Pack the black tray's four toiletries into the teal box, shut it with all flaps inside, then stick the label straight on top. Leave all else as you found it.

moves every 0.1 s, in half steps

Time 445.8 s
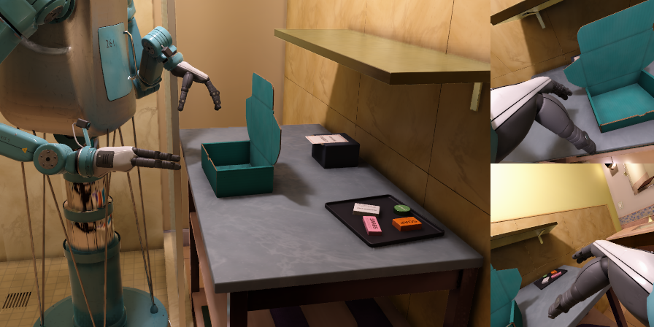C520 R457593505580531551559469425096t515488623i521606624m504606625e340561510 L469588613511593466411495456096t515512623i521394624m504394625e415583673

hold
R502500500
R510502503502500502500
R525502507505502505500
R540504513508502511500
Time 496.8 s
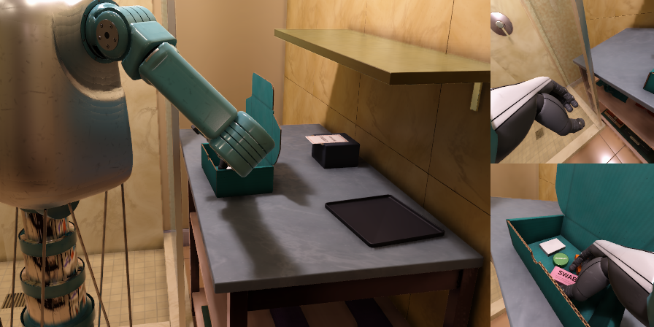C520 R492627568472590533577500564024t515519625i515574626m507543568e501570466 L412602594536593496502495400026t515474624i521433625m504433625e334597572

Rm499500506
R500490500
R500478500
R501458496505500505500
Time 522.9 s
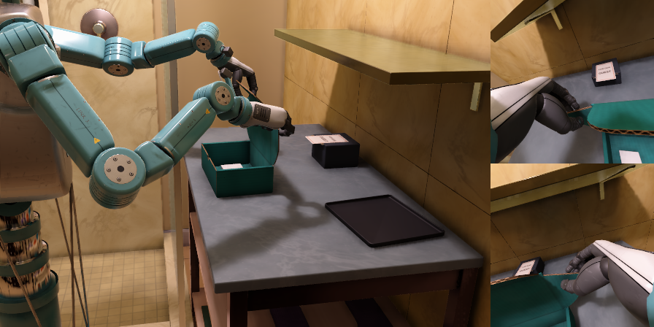C520 R522586546522557579596500473015t515532624i521562625m504561625e444586463 L504585618516597483428500430016t515470624i522440625m504439625e408555627

R502512500t500504500 L500514500t500498501
R500506500t500504499i500498499m500498499 Lt500497500
Rt500501500i500499500m500499500 Lt500498500
R500500500t500504499i500498500m500498500 Lt500494498i499503499m500502499
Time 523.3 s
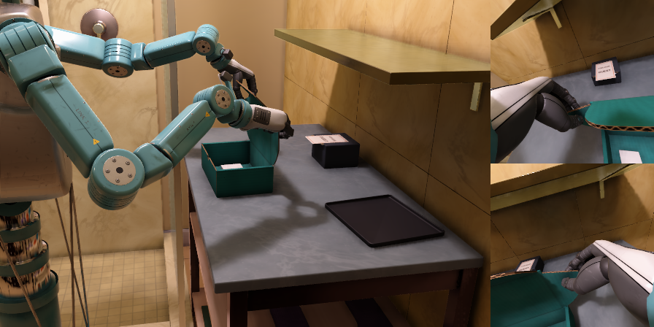C520 R522587547522557579596500473009t516535624i521559625m504558625e443587463 L504586618516597483428500430011t516467624i521442625m504441625e408556627

Rt500510497i500494499m500496499 Lt501489496i499507497m500504498
Rt501515494i500491496m500495497 Lt501484494i499510496m500506497
Rm500495497 Lt501492497i500504498m500504498
Rt501513496i499494498m500493497 L500500500500498500500t501492497i500502500m500505498
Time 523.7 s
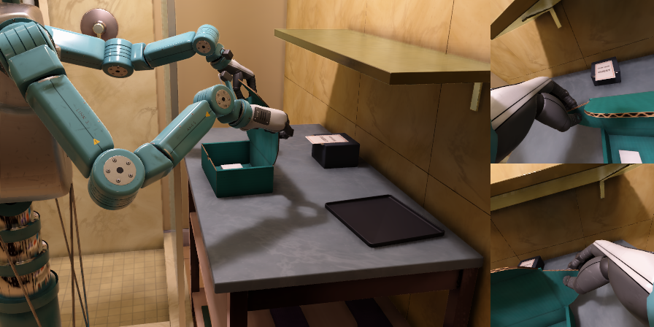C520 R522587547522557579596500473001t516539623i521553623m504557625e443587463 L504587618516597483428500430002t516462623i521448622m504442625e408556627

R498500498500504500500t501513495i499494498 L498500500500494498500t501490497
R496500499500510500500t501514495i499493498m500492497 L494500501497490496500t501488496i500504499m500506498
R490500499500520500500 L490500499495482493500i500504498
R484500500500528500500 L488500498493472491500t501487496i499506498m500508497
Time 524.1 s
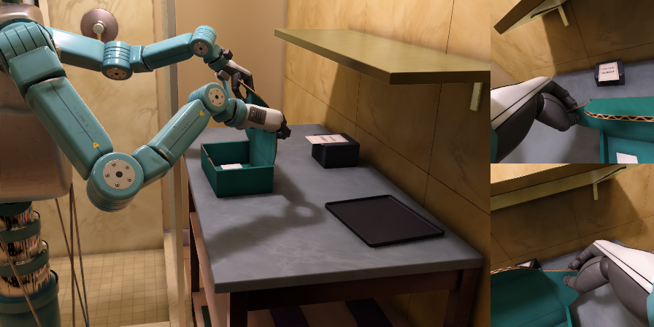C520 R520587547530557576593500463000t515539623i520552624m504557625e442589466 L502587618522596482436501423002t515462623i521449623m504442625e407558627

R482502498500530500500t502515495i500493497e486526534 L483502496490468489500t501487495m500509497
R480502501500532500500e487524536 L483502492490468485500t502486495
R480502503500532500500 L483502490490470483500t503485495i500505498
R478502505500530502500 L482504488489470481500
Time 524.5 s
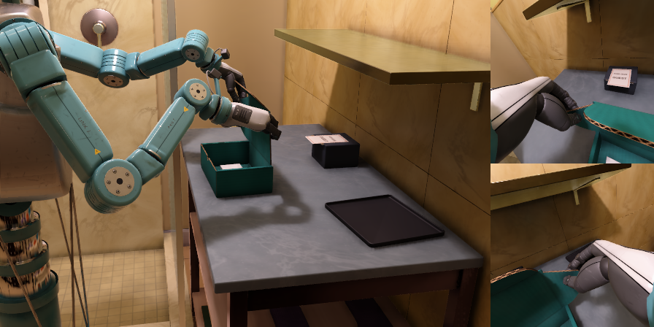C520 R517587546547557567582500443000t515540623i521552624m504558626e439595473 L499587616537591482455501411001t514462623i520450623m504443625e405564627

R479502509500528502500m501490495 L482504486489472479500
R477502511500526500500 L483504482491474477500t503484494i500506497m501509496
R478502515500524500500 L485504478491476475500
R478500519500522500500 L486504474490478473500e485532492
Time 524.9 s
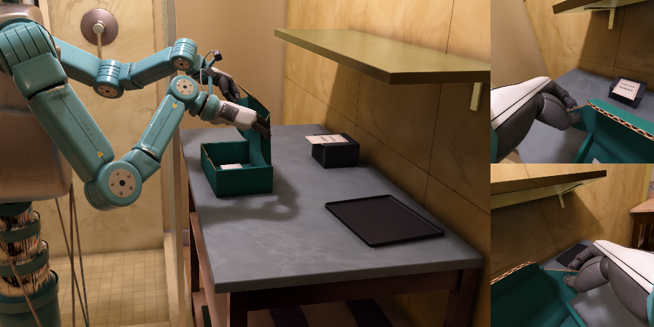C520 R513587548559557557570500428000t515541623i521553624m504557625e436599483 L496587613555582485473501404000t515461623i521449623m504445624e401571626

R479500523500520500500 L490504471492480471500
R479500527500518500500 L492504469494482469500i499509497m500506499
R482502529500518502500i500491496m500493497 L496504466494482467500
R484502530500516500500 L498506466496484466500i499510495m500503500
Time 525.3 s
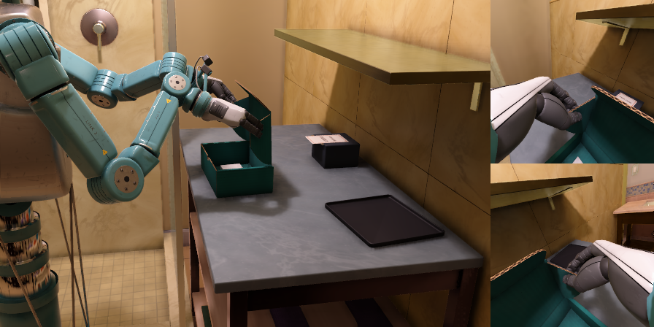C520 R509587552567557548558500419000t517541623i521553624m504554624e435600494 L495587608574567491488500401000t516461623i520448624m504449623e398578623

R481506525501512496500e494502529 L494510469498488470500
R476512517503508492500t500514494m500497499e487506508 L486514472500492472500t500485494i500511495m500499501
R471520506504504485500 L477520477503496475500
R466526501504498483500 L467526482503500479500
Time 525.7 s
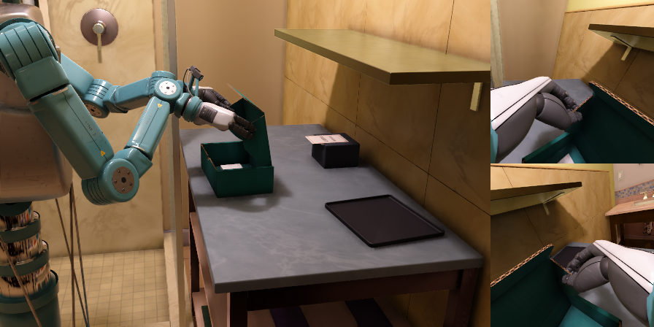C520 R504590553574550544552498415000t518540623i522554624m504553624e431602497 L491590604586551497495502400000t517461623i520446624m504448623e393585620

R463530497504496483500 L466532484504504483500t499486495i500513495
R467534494502494486500 L468536486504506485500e464526515
R471538494502494488500t498514494 L472540488505506489500
R473540495503494490500 L474542489505506493500
